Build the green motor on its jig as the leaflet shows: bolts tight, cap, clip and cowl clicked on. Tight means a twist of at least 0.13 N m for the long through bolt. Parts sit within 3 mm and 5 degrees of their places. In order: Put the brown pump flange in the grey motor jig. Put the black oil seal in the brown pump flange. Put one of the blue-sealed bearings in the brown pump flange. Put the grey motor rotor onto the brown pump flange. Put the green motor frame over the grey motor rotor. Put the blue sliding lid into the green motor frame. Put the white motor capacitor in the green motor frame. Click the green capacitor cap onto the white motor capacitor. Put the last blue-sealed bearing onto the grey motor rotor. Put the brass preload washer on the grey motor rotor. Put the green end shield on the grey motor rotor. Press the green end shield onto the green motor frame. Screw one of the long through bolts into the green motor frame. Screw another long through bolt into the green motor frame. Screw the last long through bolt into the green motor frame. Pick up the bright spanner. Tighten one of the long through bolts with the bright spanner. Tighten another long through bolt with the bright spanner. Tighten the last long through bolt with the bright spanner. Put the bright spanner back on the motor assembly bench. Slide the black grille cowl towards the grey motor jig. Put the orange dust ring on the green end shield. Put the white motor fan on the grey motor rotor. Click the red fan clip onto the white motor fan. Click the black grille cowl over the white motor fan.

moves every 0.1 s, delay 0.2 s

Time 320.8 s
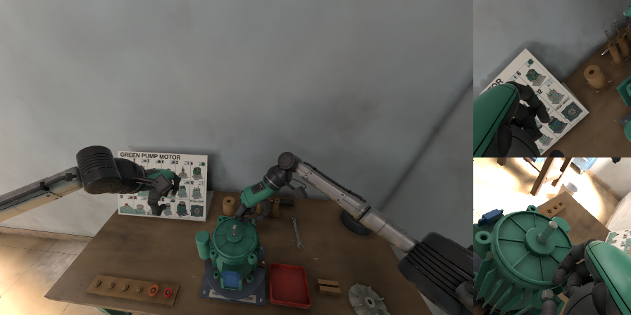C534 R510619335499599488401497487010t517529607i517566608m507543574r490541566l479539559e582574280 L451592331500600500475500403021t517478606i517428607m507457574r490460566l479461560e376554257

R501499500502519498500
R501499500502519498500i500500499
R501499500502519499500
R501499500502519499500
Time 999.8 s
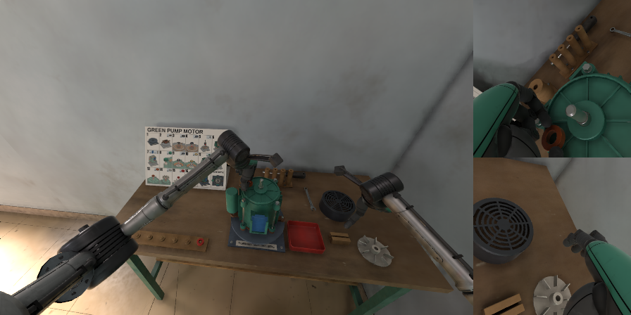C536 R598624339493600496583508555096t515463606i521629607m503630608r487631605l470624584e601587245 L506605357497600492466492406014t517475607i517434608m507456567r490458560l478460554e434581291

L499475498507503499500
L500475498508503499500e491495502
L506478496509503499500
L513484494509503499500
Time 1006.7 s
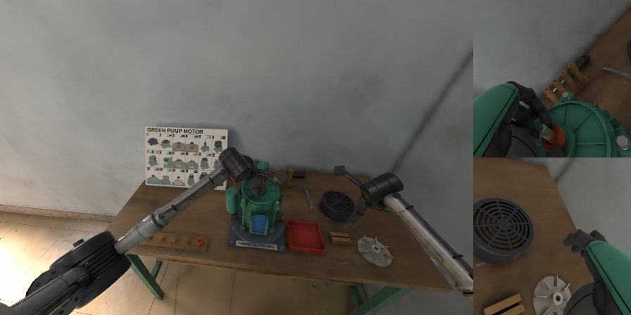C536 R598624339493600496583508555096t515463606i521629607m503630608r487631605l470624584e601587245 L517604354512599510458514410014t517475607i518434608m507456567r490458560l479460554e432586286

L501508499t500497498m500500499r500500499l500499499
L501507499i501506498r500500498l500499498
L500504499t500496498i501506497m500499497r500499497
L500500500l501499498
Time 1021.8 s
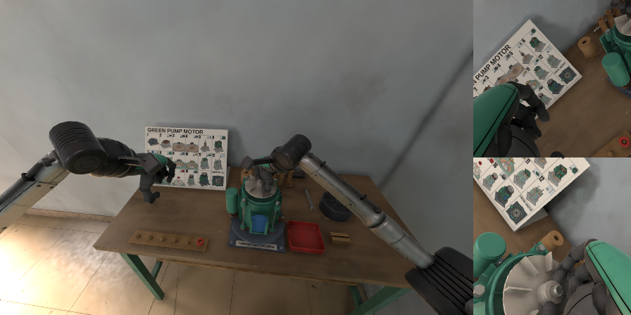C536 R518602354500600499471501596011t517529607i518564608m506545563r490543556l478542551e583578275 L450581329500600500475500403023t516480607i517427608m506457574r490460566l479461559e385572258

Ri500501500
Rt500498500i500502500
Rt500498500i500502500
Rt500497500i500502500
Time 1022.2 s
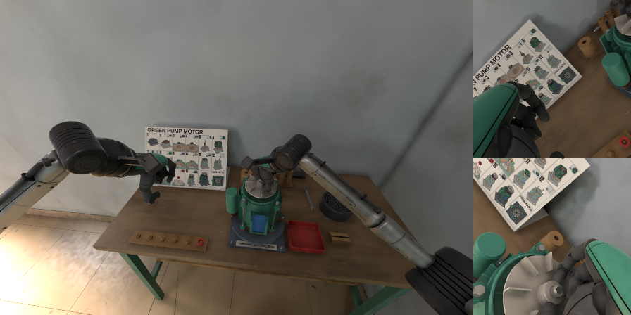C536 R518602354500600499471501596014t517527607i517566608m506545563r490543556l478542551e583578275 L450581329500600500475500403023t516480607i517427608m506457574r490460566l479461559e385572258

hold
Rt500499500i500502500m500499503r500499502l500499501
Rt500501500m500499506r500497503l500500503
Rm500500506r500499506l501498505
Rm500500506r500499504l501499503
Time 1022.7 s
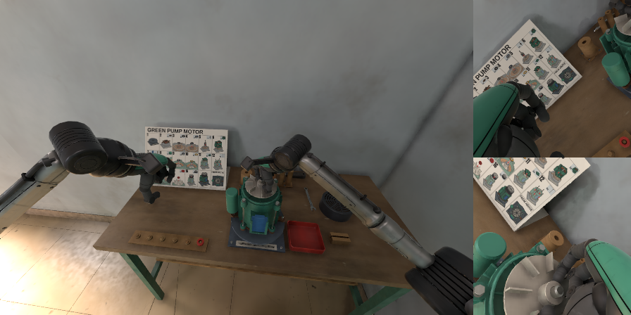C536 R518602354500600499471501596017t517524607i517569608m506544566r490541558l478541552e583579275 L450581329500600500475500403023t516480607i517427608m506457574r490460566l479461559e385572258

Rm500500505l501498503
Rm500500504r500500502l501499503
R500496499r500500502 L501503500t500501500i500499500
R500483499r500500502l500500502 L504516502500499500500
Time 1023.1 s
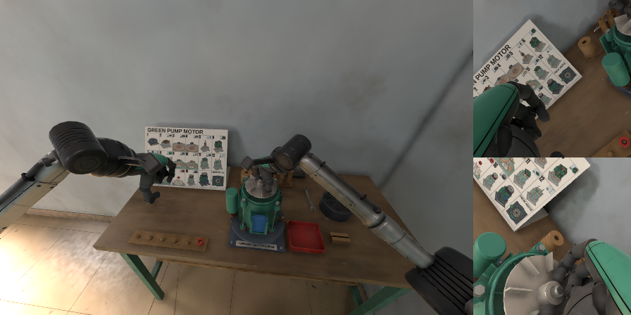C536 R518602354500600499471501596016t517525607i517569608m506544573r490540562l479539557e583579275 L450581329500600500475500403023t516480607i517427608m506457574r490460566l479461559e385572258

R503470497m500500501r500500502 L507532504500497500500
R513466490500502500500r500500502l500500501 L510546506500496500500
R525470481500504500500 L511552506500496500500
R536481473500505500500 L513554506500496500500
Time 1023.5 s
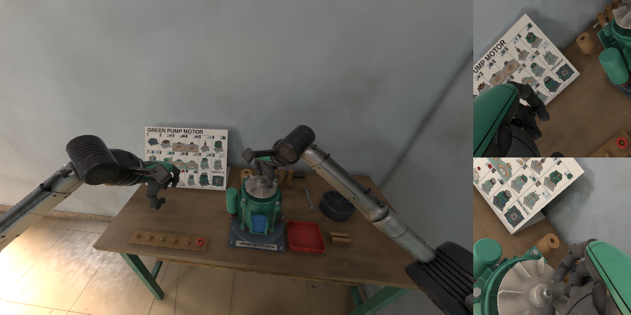C536 R520592352500600499472501596016t517525607i517569608m506544574r490540565l479539559e585576276 L453593330500600500478500402024t516481607i517426608m506457574r490460566l479461559e386575256

R541489468500506500500 L513555506500495500500
R544493466499507500500 L513555507501495500500
R544494466499507500500 L512555507501496500500
R543494467499506499500 L511554507501496500500
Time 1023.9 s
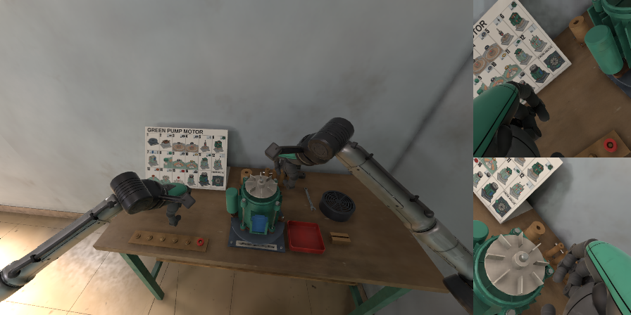C536 R533587343499600500479500598016t517525607i517569608m506544574r490540566l479539559e594576270 L457612333500600499483499401024t516481607i517426608m506457574r490460566l479461559e390582254

R542494467499506499500 L511552507500496500500
R541494468499506499500e534484459 L508546505500497501500
R540495470500506500500e532480457 L505539503501498500500
R535495473500505500500 L502531501501499500500
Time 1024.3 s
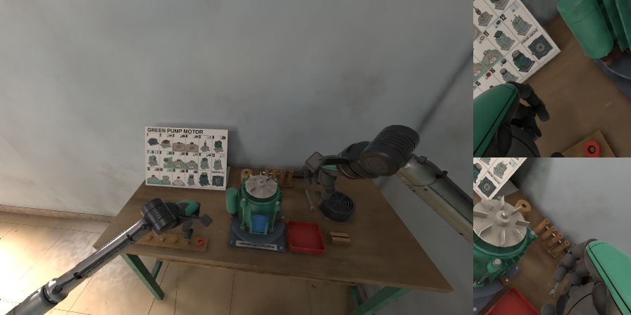C536 R550584330500600500487500599016t517525607i517569608m506544574r490540566l479539559e608574256 L461634335500600499488499401024t516481607i517426608m506457574r490460566l479461559e397590251

R529496477499505500500 L501524500
R523496482499504500500 L500512501
R517498487
R510499493 L500500500
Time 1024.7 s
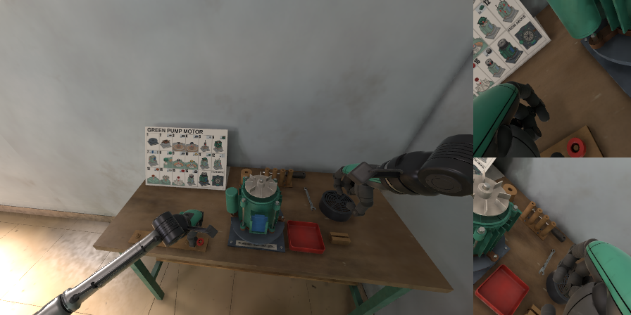C536 R563582320499600500495500600016t517525607i517569608m506544574r490540566l479539559e619566239 L462645336500600500489499401024t516481607i517426608m506457574r490460566l479461559e401593250

hold
R501500500500501499500
hold
hold
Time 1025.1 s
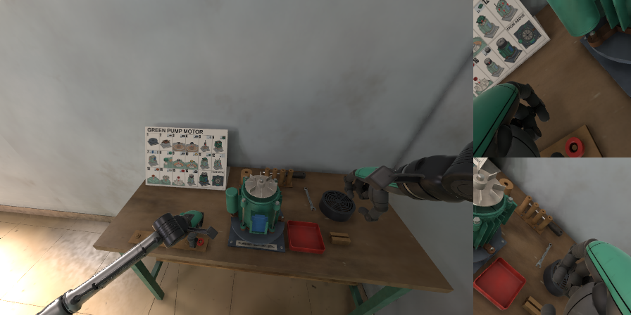C536 R567581317500600500496500600016t517525607i517569608m506544574r490540566l479539559e622561233 L462646336500600500489500401024t516481607i517426608m506457574r490460566l479461559e401594249

L500501500
L501510498500503500500
L502519496500507500500
L501524496500507500500
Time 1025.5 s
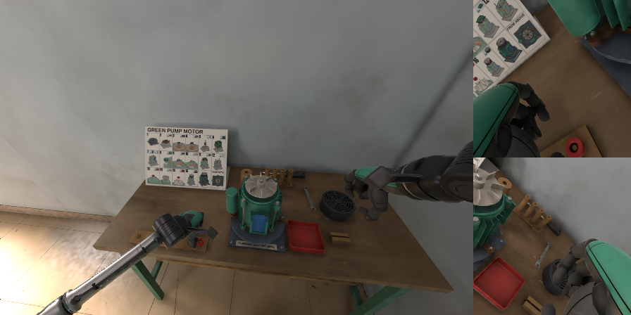C536 R567581317500600500497500600016t517525607i517569608m506544574r490540566l479539559e622561233 L462646336500600500489500401024t516481607i517426608m506457574r490460566l479461559e401594249

L501523498500504500500
L500519499500502500500
L500514500
L500507500
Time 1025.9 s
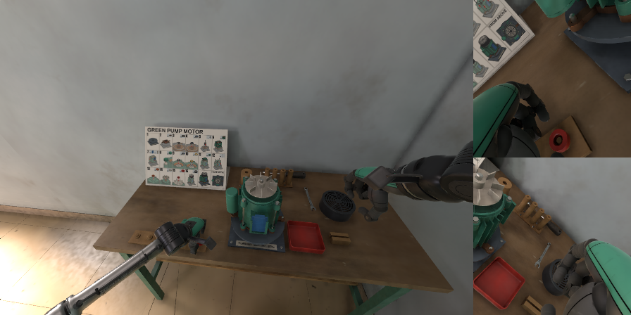C536 R567581317500600500497500600016t517525607i517569608m506544574r490540566l479539559e622561233 L463656334500600499482499402024t516481607i517426608m506457574r490460566l479461559e402594248

hold
hold
L500500500t501497500i500503500
L500501500t501494500i500505500
Li501505500
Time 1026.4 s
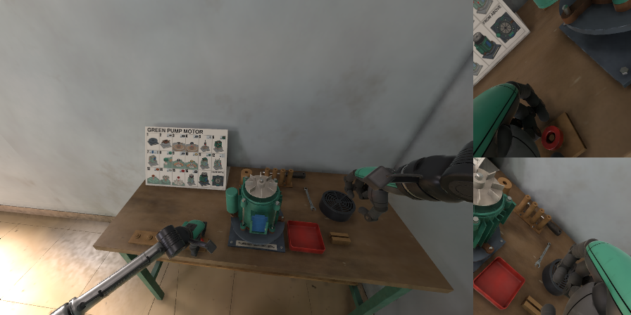C536 R567581317500600500497500600016t517525607i517569608m506544574r490540566l479539559e622561233 L463658334500600500481500402024t516480607i517426608m506457574r490460566l479461559e403595248

Li501505500
L500500500i501505500
Lt500499500i500505500
Lt500498500i500505500
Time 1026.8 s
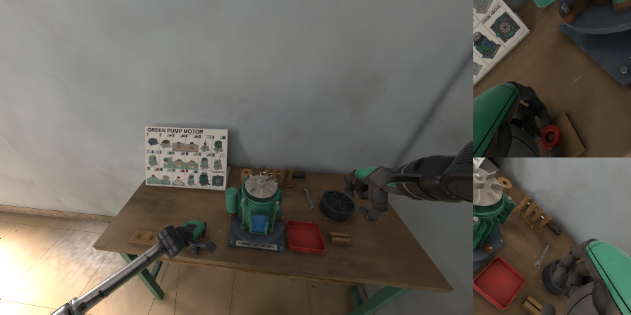C536 R567581317500600500497500600016t517525607i517569608m506544574r490540566l479539559e622561233 L463659334500600500481500402015t517474607i518433608m506457574r490460566l479461559e403595248

Lt500497500i500505500
Lt500499499i500502499
Lt500497498i501503498m500500498r500500498l500500499
Lt500495497i501505496m500500497r500500497l500500497
Li501505497m500500497r500500497l501500497
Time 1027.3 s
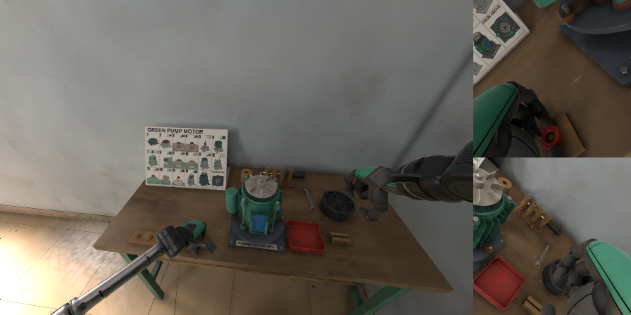C536 R567581317500600500497500600016t517525607i517569608m506544574r490540566l479539559e622561233 L463659334500600500481500402012t517474607i518436608m506457574r490460566l479461559e403595248

Lt501495498i501507497m500500497r500500497
Li501507498m500500497r500500497l501499498
Lt500496499m500500497r500500497l500500498
hold
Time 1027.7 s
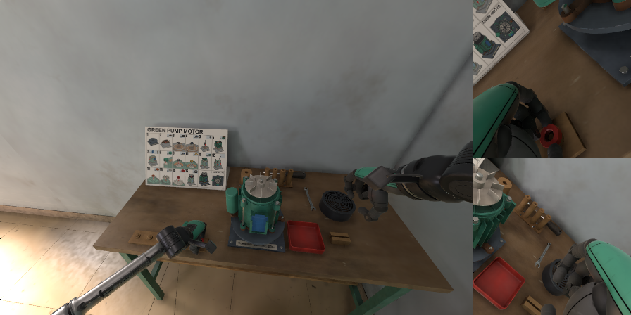C536 R567581317500600500497500600016t517525607i517569608m506544574r490540566l479539559e622561233 L463659334500600500481500402010t517472606i518436607m507456570r490460562l479461556e403595248

Lm500500497r500499497l500500498
L500495500
L500489500m500500497r500499498l500499498
L500485500
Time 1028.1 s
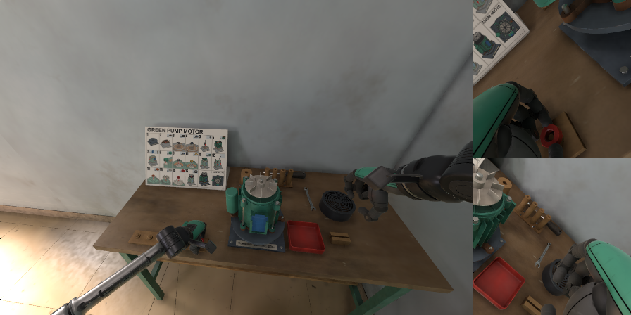C536 R567581317500600500497500600016t517525607i517569608m506544574r490540566l479539559e622561233 L463659334500600500481500402010t518472607i518436608m507456567r490460559l479461554e403595248

L500484500m500499498r499499498l500499499
L500489500
hold
Lr500498499l500499499
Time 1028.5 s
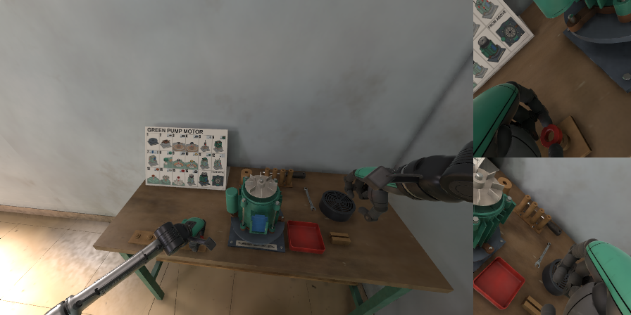C536 R567581317500600500497500600016t517525607i517569608m506544574r490540566l479539559e622561233 L463653334500600500481500402011t518472607i518436608m507456563r490458557l478459552e401594248

hold
hold
L500488500
L500474500e492492504
L499459500e489488507
